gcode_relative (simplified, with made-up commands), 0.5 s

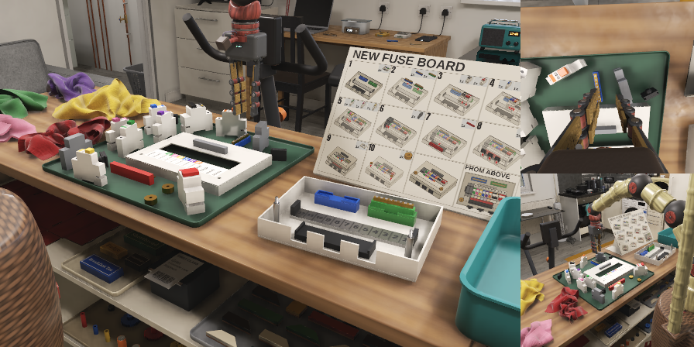R 756 134 114, 0 -1 -100, 27 -96 1, 30. Base. Camera 25 -811 480, 58 70 -42, 77 -63 0

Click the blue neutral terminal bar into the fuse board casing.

G91 G1 X0.9 Y17.3 Z1.0 A0.1 B0.2 C3.0 S30.1
